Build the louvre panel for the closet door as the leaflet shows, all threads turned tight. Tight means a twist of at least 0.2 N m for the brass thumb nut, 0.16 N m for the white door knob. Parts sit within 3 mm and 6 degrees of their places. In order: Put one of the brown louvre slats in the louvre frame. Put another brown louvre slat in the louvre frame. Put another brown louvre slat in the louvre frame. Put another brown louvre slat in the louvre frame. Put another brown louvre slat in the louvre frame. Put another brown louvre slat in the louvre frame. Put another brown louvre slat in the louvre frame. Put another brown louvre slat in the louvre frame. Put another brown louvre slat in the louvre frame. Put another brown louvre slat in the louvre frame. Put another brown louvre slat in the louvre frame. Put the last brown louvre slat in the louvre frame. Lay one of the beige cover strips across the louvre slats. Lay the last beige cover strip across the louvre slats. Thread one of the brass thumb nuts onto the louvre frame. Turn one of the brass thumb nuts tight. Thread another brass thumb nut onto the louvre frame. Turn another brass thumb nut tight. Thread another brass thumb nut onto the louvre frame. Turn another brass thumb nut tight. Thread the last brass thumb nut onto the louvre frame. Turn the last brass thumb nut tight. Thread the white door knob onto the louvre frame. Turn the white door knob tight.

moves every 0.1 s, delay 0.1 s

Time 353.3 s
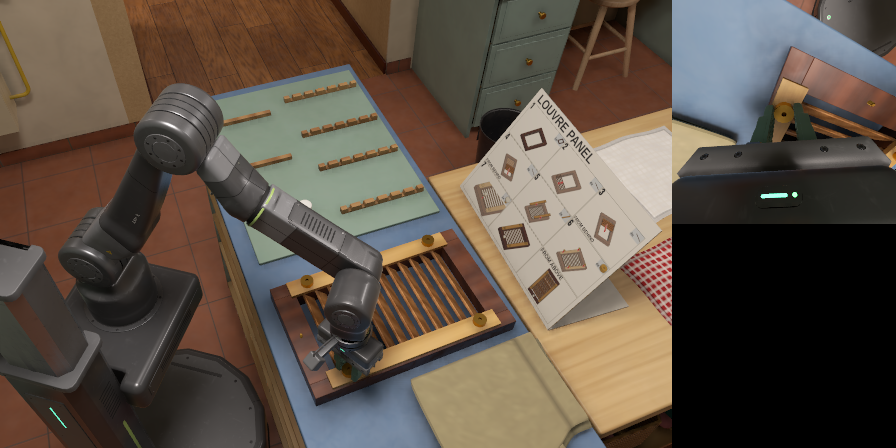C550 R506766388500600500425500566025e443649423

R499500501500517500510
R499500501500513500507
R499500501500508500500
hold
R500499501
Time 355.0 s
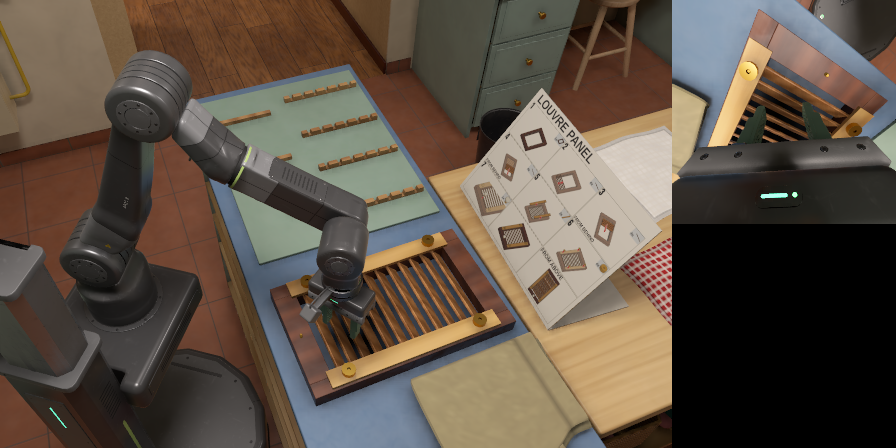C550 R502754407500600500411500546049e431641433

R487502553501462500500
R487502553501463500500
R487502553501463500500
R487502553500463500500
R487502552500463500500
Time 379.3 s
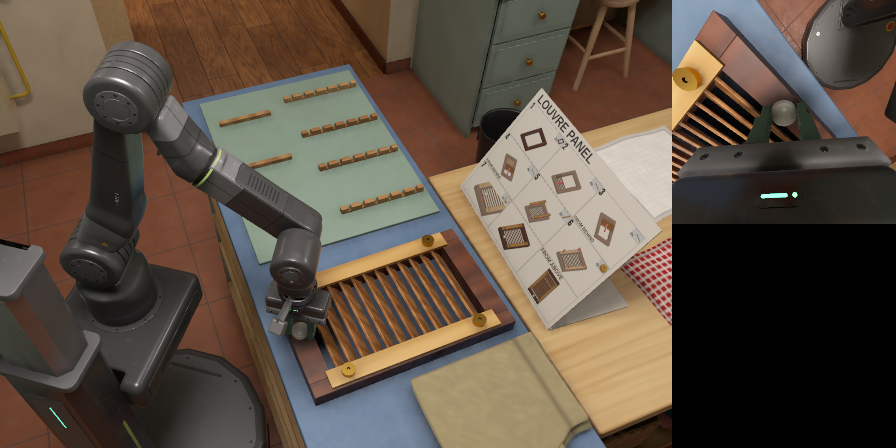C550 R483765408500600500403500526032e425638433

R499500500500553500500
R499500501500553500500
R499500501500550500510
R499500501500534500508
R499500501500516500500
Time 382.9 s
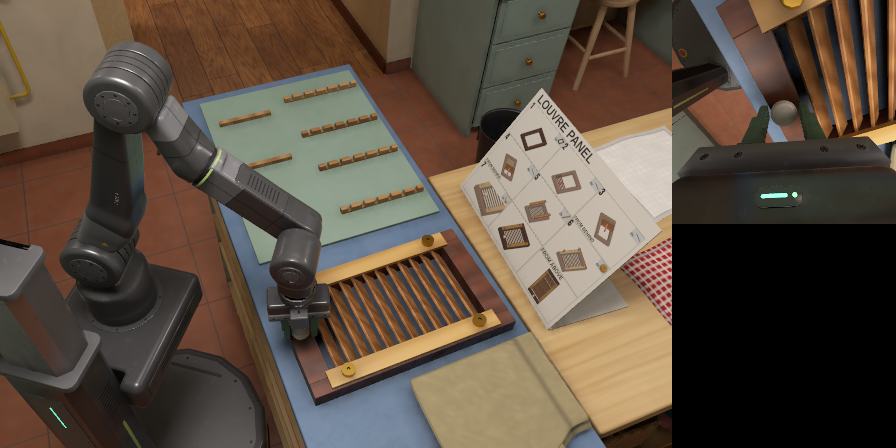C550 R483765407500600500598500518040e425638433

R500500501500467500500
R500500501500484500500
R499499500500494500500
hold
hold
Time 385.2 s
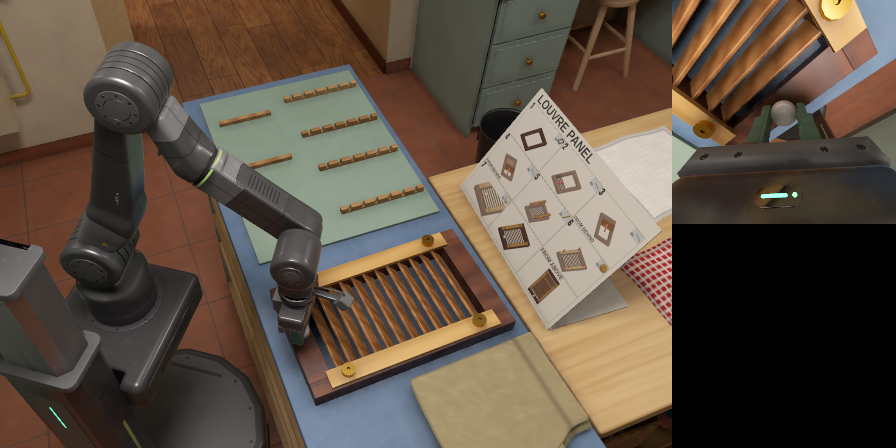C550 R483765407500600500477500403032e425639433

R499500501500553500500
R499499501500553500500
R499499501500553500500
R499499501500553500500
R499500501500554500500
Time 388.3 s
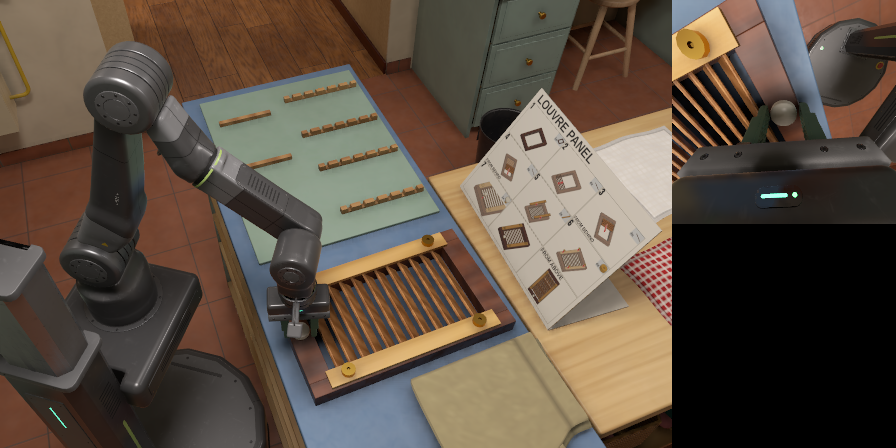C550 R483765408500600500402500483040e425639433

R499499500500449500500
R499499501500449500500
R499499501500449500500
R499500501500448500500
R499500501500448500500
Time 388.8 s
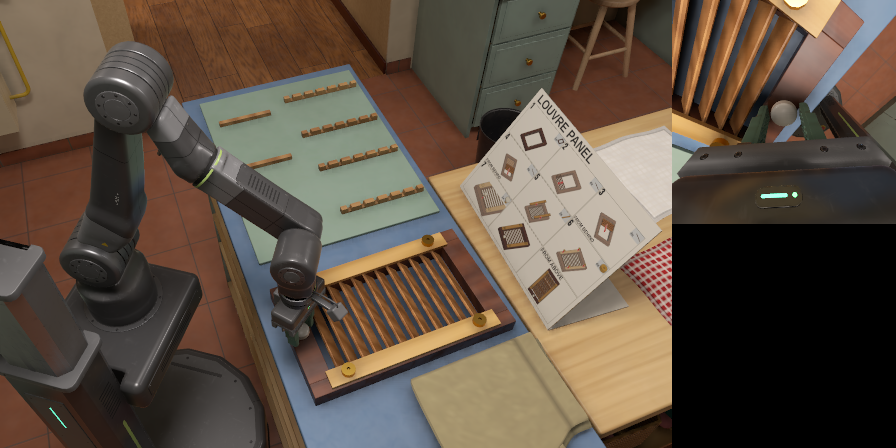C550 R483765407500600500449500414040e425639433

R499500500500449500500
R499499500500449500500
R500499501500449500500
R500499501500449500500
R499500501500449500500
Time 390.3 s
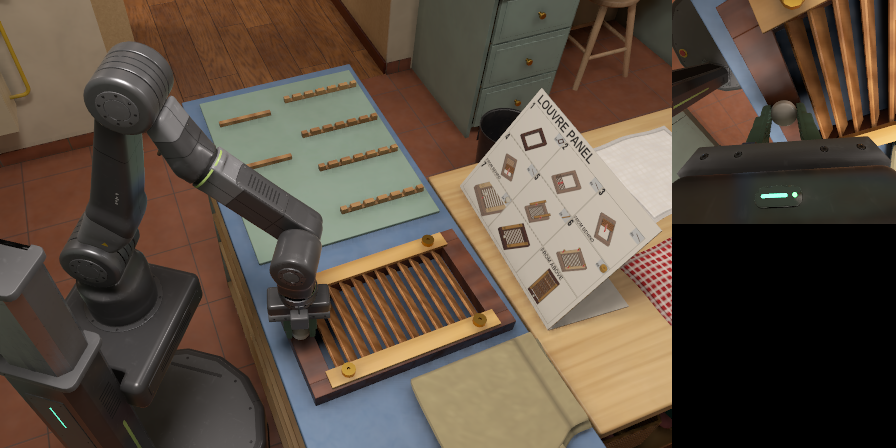C550 R483765407500600500600500509032e425639433

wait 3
R499499501500523500500
R499499501499545500500
R499499501499553500500
R499499501500554500500
R499499501500554500500
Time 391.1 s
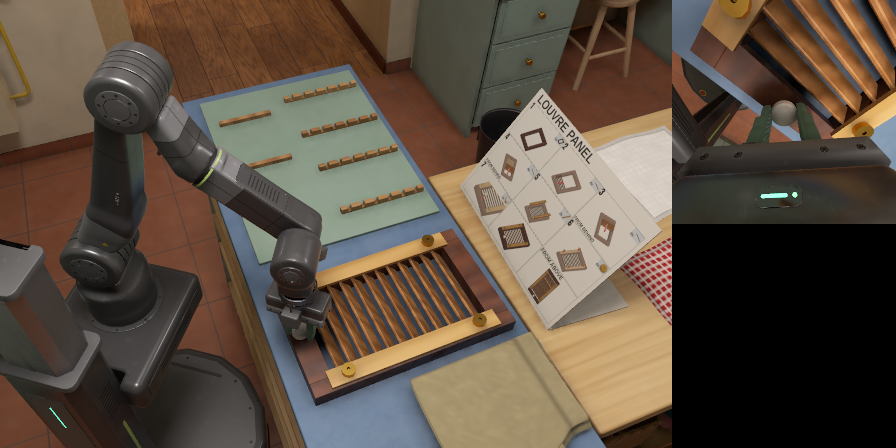C550 R483765407500600499590500457032e425639433

R499499501500552500500
R499499501500539500500
R499499501500525500500
R499499501500519500500
R499499501500518500500
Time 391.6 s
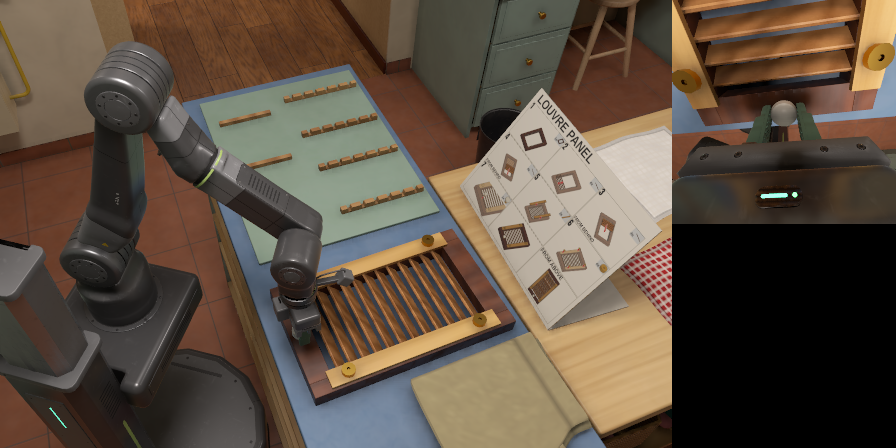C550 R483765407500600500533500405032e425639433

R499499501500518500500
R499499501500520500500
R499499501500533500500
R499499501500546500500
R499499501500552500500
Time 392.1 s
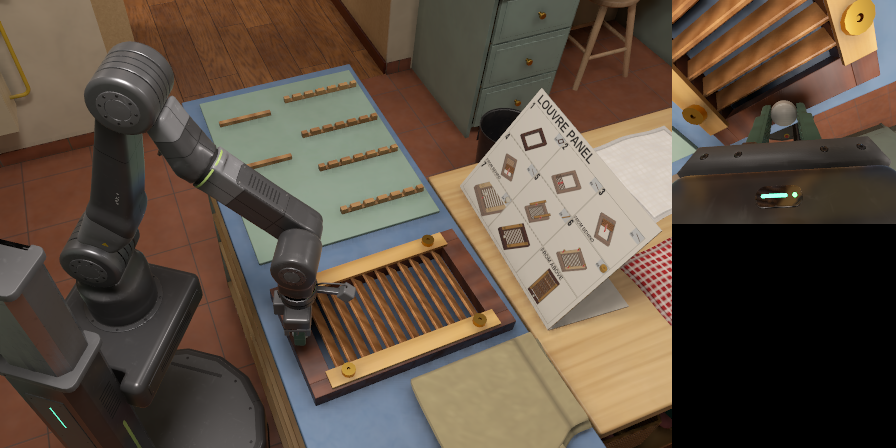C550 R483765407500600500490500401032e425639433

R499499501500554500500
R499499501500554500500
R499499501500552500500
R499499501500539500500
R499499501500526500500
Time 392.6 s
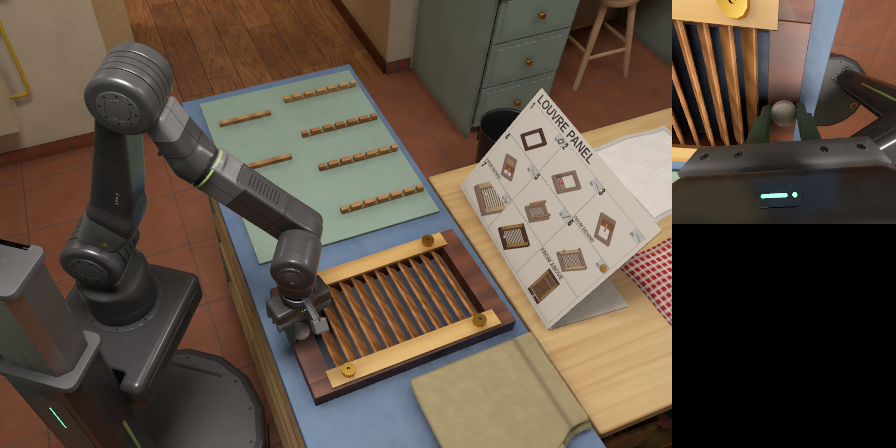C550 R483765407500600500411500454032e425639433

R499499501500519500500
R499499501500518500500
R499499501500518500500
R499499501500517500500
R499499501500516500500
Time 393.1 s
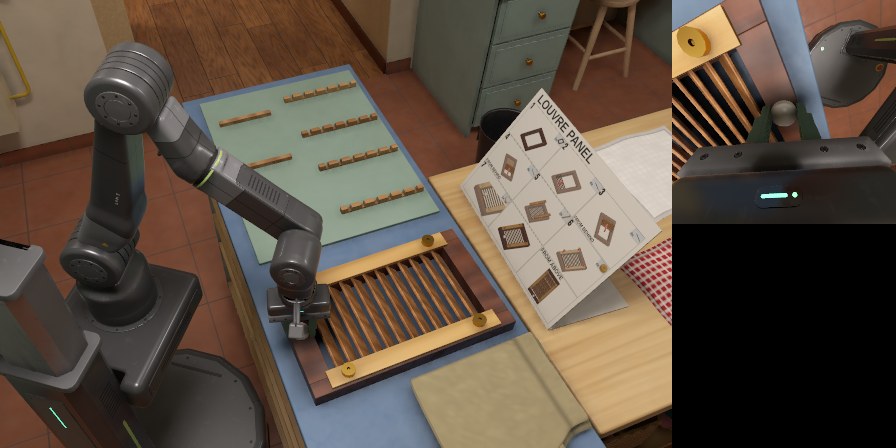C550 R483765407500600500401500490032e425639433

R499499501500514500500
R499499501500514500500
R499499501500514500500
R499499501500514500500
R499499501500513500500
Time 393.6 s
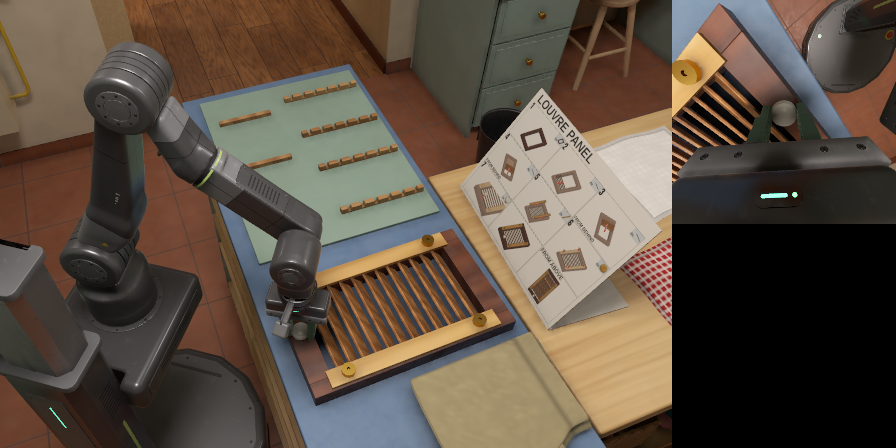C550 R483765407500600500402500521032e425639433

R499499501500510500500
R499499501500499500500
hold
hold
hold
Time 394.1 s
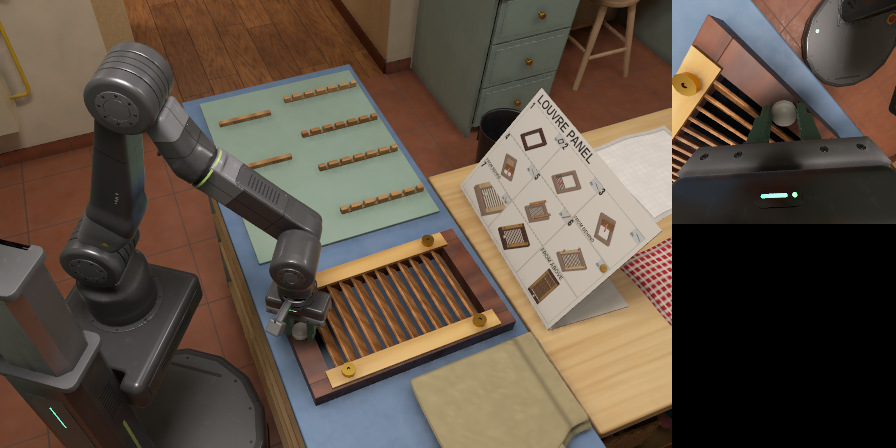C550 R483765407500600500405500530032e425639433

hold
R499499501500508500500
R499499501500517500500
R499499501500520500500
R499499501500519500500
R499499501500518500500
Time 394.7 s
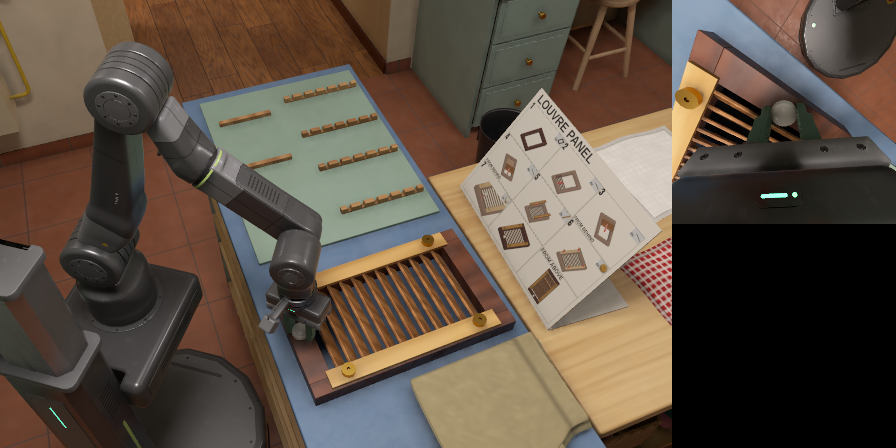C550 R483765407500600500412500547032e425639433

R499499501500518500500
R499499501500517500500
R499499500500515500510
R499500500500511500507
R499500501500507500500
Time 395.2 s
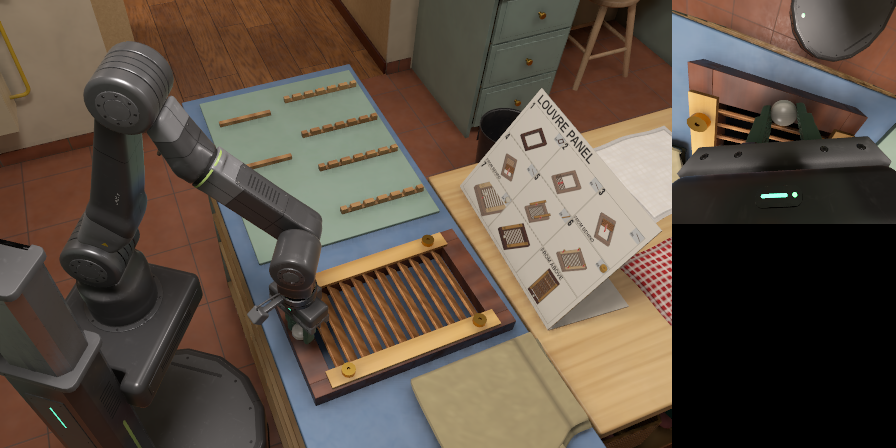C550 R483765408500600500428500570033e425639433

hold
hold
R499499500
hold
hold
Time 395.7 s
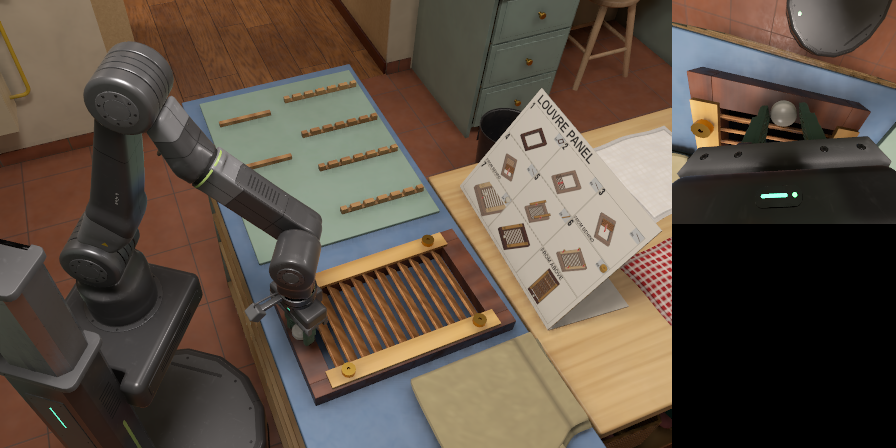C550 R483765408500600500434500575040e425639433

hold
R499483501
R498466501500500500530
R495457501
R492454502
R488452503
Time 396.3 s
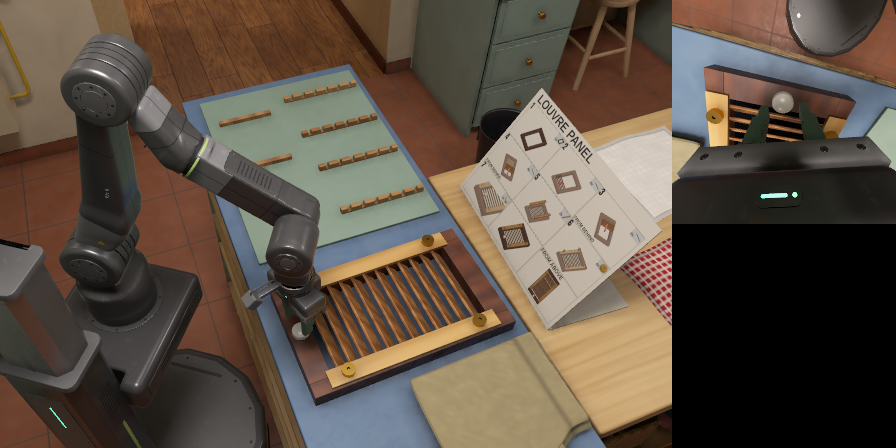C550 R482753408501600500434500575040e416635435

R485453503
R486462503
R490472502
R495485501
R497495501
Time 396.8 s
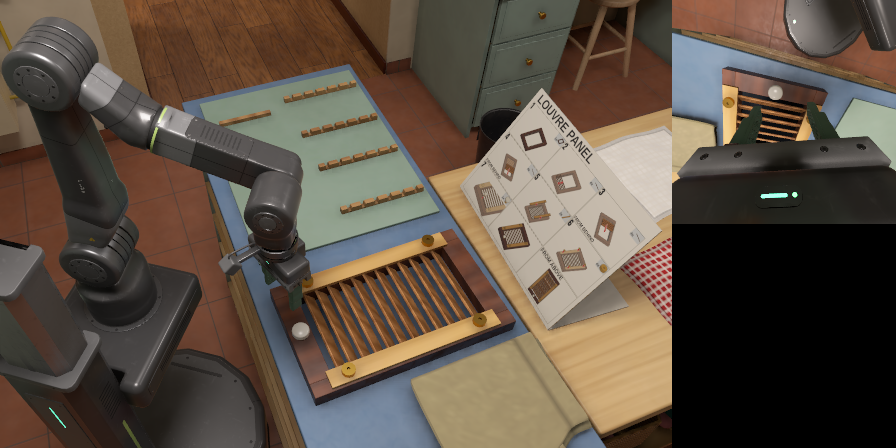C550 R476731409501600500434500575070e398632438

hold
hold
hold
hold
hold
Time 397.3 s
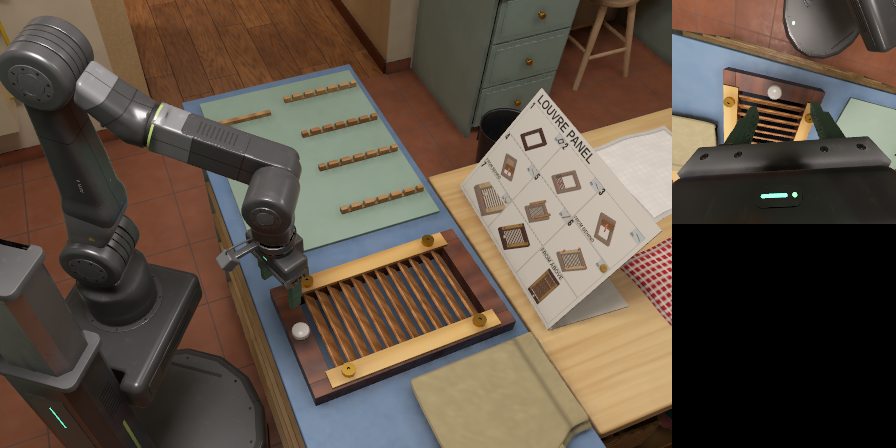C550 R475730409500600500434500575070e397631438

hold
hold
hold
hold
hold
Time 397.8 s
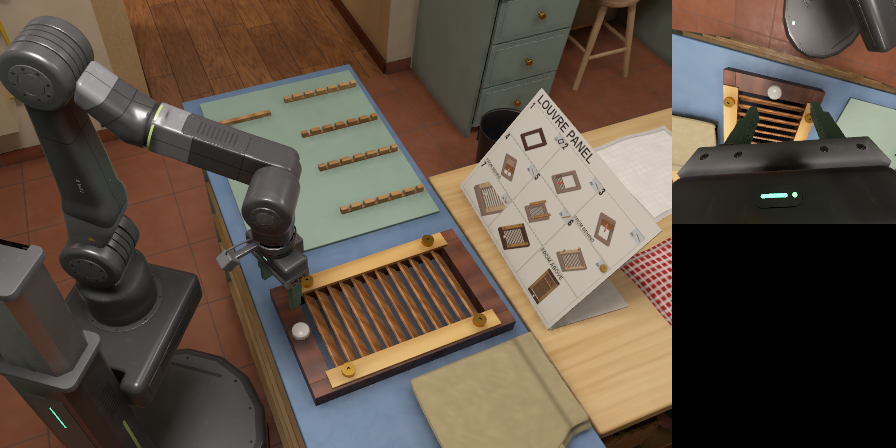C550 R475730409500600500434500575070e397631438

done
